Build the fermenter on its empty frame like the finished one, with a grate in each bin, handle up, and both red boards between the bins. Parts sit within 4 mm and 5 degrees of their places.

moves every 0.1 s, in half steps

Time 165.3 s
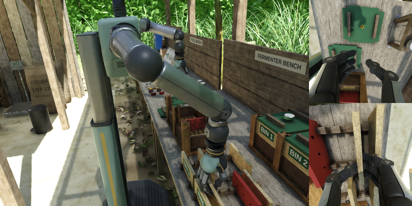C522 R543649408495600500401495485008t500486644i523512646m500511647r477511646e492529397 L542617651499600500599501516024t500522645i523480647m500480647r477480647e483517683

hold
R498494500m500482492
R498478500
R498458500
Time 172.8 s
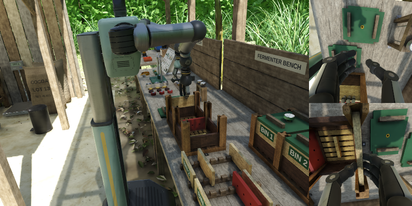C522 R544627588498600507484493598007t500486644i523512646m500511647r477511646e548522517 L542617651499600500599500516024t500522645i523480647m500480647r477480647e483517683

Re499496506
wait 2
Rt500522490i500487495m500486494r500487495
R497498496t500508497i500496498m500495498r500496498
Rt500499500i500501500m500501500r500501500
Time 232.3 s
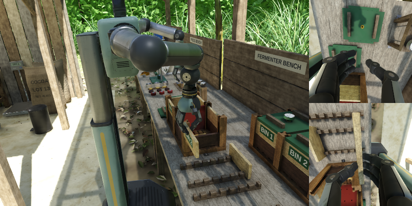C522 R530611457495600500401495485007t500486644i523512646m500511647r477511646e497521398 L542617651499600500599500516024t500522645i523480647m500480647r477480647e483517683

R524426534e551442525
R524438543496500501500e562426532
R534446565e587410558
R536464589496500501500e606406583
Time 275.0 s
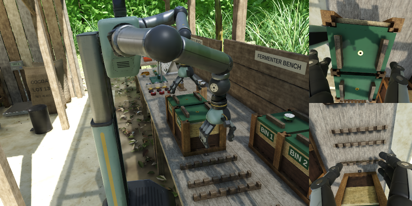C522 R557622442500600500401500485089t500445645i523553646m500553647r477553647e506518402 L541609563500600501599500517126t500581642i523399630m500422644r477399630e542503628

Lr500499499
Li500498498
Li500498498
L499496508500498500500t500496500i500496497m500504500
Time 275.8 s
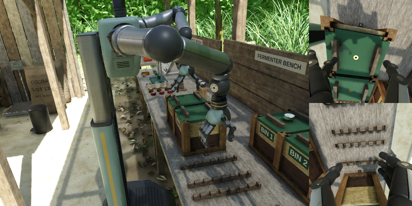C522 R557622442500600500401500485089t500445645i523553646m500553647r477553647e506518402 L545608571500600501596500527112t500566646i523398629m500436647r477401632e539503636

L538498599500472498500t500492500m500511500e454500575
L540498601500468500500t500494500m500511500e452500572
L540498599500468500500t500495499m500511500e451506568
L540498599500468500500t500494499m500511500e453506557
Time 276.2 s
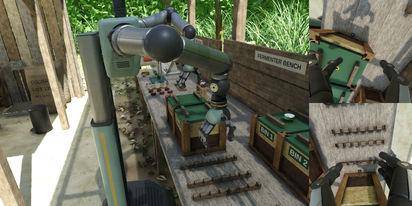C522 R557622443500600500401500485089t500445645i523553646m500553647r477553647e506518402 L553608590500600500589500545093t500559646i523397629m500448647r477401632e528504653

L540498601500468500500t500493499m500511500e454506551
L538500599500468498500t500492500m500511500e459508542
L538504601502468498500t500491500m500505500
L540506601502468500500t500491500m500505500
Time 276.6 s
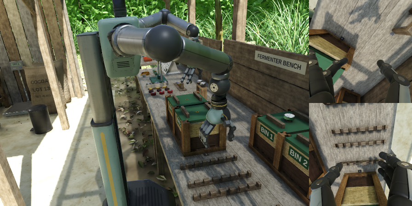C522 R557622442500600500401500485089t500445645i523553646m500553647r477553647e506518402 L563608614500600500574500568071t500550645i523397629m500461647r477401632e518505663

L540510599500468500500t500491500
L537512597500470498500t500491500
L537516597500468498500t500499500i500501500m500507499r500497497
L537518597500468500500t500489498i500504503m500521495r500499499e500512502
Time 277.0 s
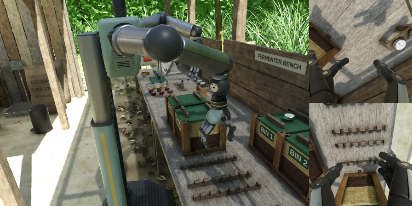C522 R557622442500600500401500485089t500445645i523553646m500553647r477553647e506518402 L571611633500600500558500581061t500542645i523397629m500463647r477401632e513509668

L539522595502470500500t500498500i500499500m500499500r500497497e509508494
L539524595502470498500t500497500r500497498
L539524595500470498500
L536522589500470498500r500496496e520532488
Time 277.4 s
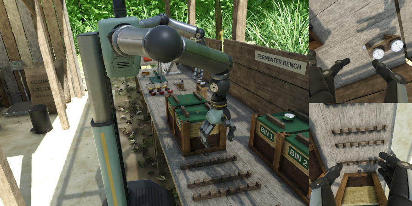C522 R557622442500600500401500485089t500445645i523553646m500553647r477553647e506518402 L581617656500600500535500594055t500539645i523398629m500465647r477400632e515512667

L533526582502474500500e528538485
L523528561502480500500e529534479
L514526534500488498500e521520482
L505518515500494498500e513514492
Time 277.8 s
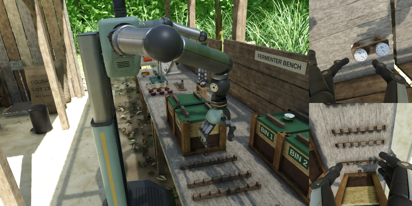C522 R557622443500600500401500485089t500445645i523553646m500553647r477553647e506518402 L587623670500600500520500598057t500538645i523398629m500464647r477398629e520519664

L501506506
hold
hold
hold
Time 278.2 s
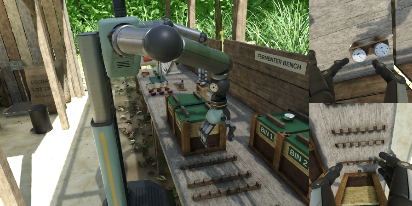C522 R557622442500600500401500485089t500445645i523553646m500553647r477553647e506518402 L587624670500600500519500598057t500538645i523398629m500464647r477398629e520520663

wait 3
L498498498
L497498496
hold
hold
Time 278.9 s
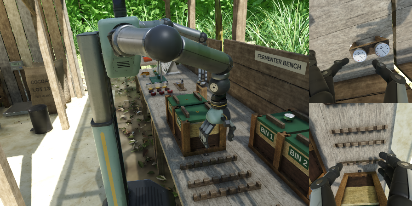C522 R557622443500600500401500485089t500445645i523553646m500553647r477553647e506518402 L587624670500600500519500598057t500538645i523398629m500464647r477398629e520520663

hold
L498512498
L497526494
L497532492
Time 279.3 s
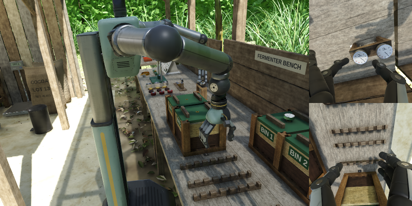C522 R557622443500600500401500485089t500445645i523553646m500553647r477553647e506518402 L587628669500600500519500598057t500538645i523398629m500464647r477398629e521521663

L499530494
L498528498
L498522498t500498500m500502500
L498512498t500495500m500505500
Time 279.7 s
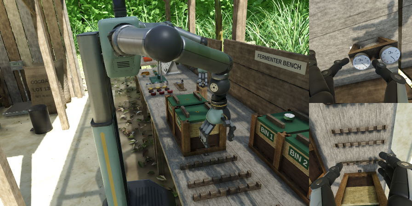C522 R557622443500600500401500485089t500445645i523553646m500553647r477553647e506518402 L587634669500600500519500598056t500538645i523398629m500464647r477398629e522525662

L498504500
Lt500495500m500505500
L496500501500498502500t500495500m500505500
Lt500495500m500505500
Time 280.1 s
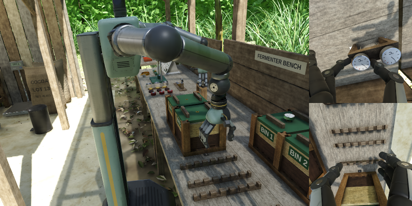C522 R557622443500600500401500485089t500445645i523553646m500553647r477553647e506518402 L587634669500600500518500598045t500533645i523398629m500470647r477398629e522525661

L498498498500500500500t500495500m500505500
L498498498t500495500m500505500
Lt500499500m500502500
Lt500494498i500502502m500509497r500502502
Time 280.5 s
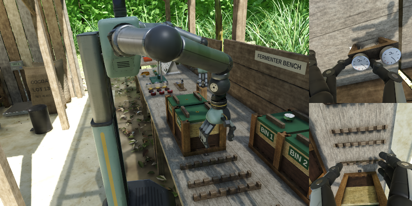C522 R557622443500600500401500485089t500445645i523553646m500553647r477553647e506518402 L587634669500600500519500598041t500531645i523398629m500472647r477398629e522525661

Lt500489497i500505504m500517495r500505504
Lt500486496i500506505m500520493r500506505
Li500506505r500506505
Lt500486497i500506505m500520494r500506505
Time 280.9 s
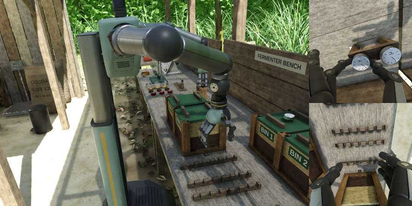C522 R557622443500600500401500485089t500445645i523553646m500553647r477553647e506518402 L587635669500600500519500598038t500530645i523404634m500474646r477404634e522526661

Li500507505r500507505
L498494498i500507505r500507505
L498478498t500486496i500507504r500507504
L498456500i500507504r500507504
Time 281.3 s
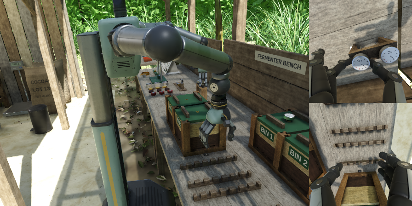C522 R557622443500600500401500485089t500445645i523553646m500553647r477553647e506518402 L587632669500600500519500598038t500530645i523412640m500474646r477412640e522525661

L498426500i500507504r500507504
L496406499i500507504r500507504
L496394499i500507503r500507504
L495390497
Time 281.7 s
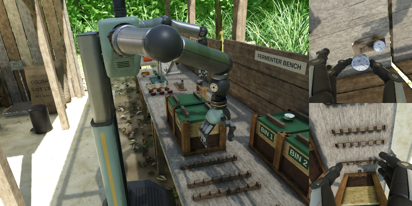C522 R557622443500600500401500485089t500445645i523553646m500553647r477553647e506518401 L587611669500600500519500598038t500529645i523420644m500474646r477419644e518516665

L493392481e492446499
L487406460e488450500
L482424434e489454498
L476446413e493460495
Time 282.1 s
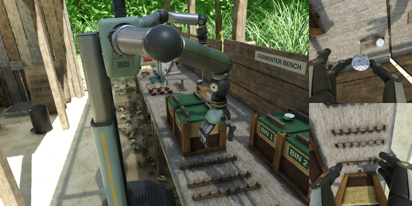C522 R557622443500600500401500485089t500445645i523553646m500553647r477553647e506518402 L585593658500600500519500598038t500529645i523422645m500474646r477421645e514505666

L472456399e498460490
L472462397e503462485
L472462399500500500500e510460478
L472462397e512458474
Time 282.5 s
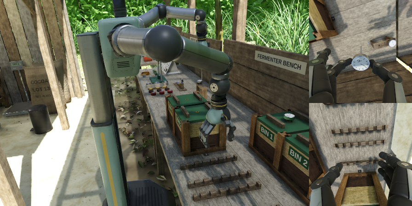C522 R557622442500600500401500485089t500445645i523553646m500553647r477553647e506518402 L579585636500600501519499598038t500529645i523422644m500474646r477421645e513496664

L472464397e515462471
L474464397e518458464
L473466395e523460459
L472472397e525470459
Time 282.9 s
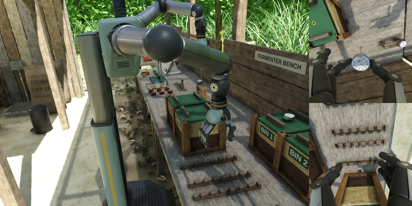C522 R557622442500600500401500485089t500445645i523553646m500553647r477553647e506518402 L573578613500600501519499598038t500529645i523422644m500474646r477421645e516487657

L471478393e531478456
L471482395e531472448
L471486393e530466440
L471490393e533474435
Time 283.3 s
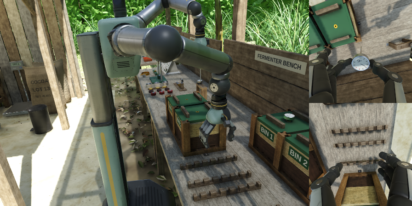C522 R557622442500600500401500485089t500445645i523553646m500553647r477553647e506518402 L567574590500600501519499598038t500529645i523422644m500474646r477421645e522480646

L469496394e537488436
L469500394e539492432
L471500393e538494426
L471498393e535498423
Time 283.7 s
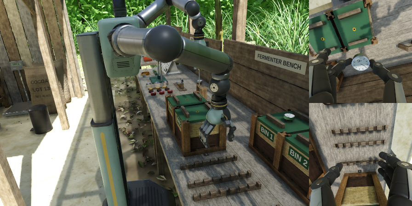C522 R557622442500600500401500485089t500445645i523553646m500553647r477553647e506518402 L561574566500600501519499598038t500529645i523422644m500474646r477421645e530477631

L471500393e532500419
L471500393e530500416
L469498394498500500500e525502412
L469498394e518504409
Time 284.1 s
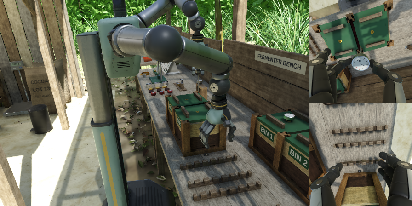C522 R557622442500600500401500485089t500445645i523553646m500553647r477553647e506518402 L555574542500600501518499598038t500529645i523422644m500474646r477421645e536477612

L469500396e514506406
L470502398e510506405
L473512407e507514411
L479524425e505520426
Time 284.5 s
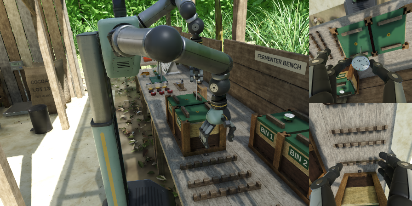C522 R557622442500600500401500485089t500445645i523553646m500553647r477553647e506518402 L550576521500600501518499598038t500529645i523422644m500474646r477421645e538478592

L486530456
L493530483
L496520499
hold
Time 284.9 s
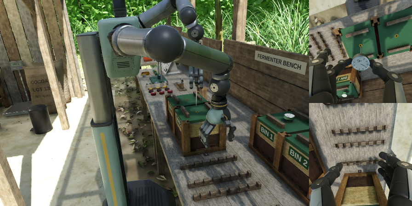C522 R557622442500600500401500485089t500445645i523553646m500553647r477553647e506518402 L549582516500600501518499598038t500529645i523422644m500474646r477421645e539482585

L496500503
hold
hold
hold
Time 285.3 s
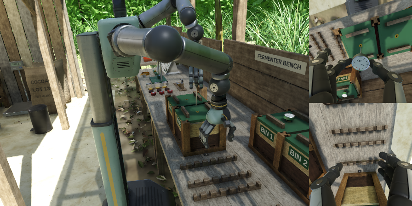C522 R557622442500600500401500485089t500445645i523553646m500553647r477553647e506518402 L548582516500600501518499598038t500529645i523422644m500474646r477421645e539482585

hold
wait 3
L497498505
hold
hold
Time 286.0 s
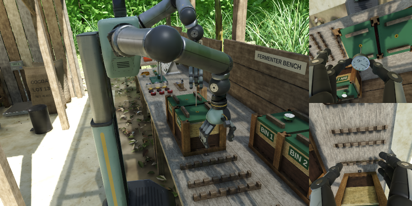C522 R557622442500600500401500485089t500445645i523553646m500553647r477553647e506518402 L548582517500600501518499598038t500529645i523422644m500474646r477421645e539482585

hold
L498500502
L498506502498504498500
L498508502498508498500
L497508505498508498500
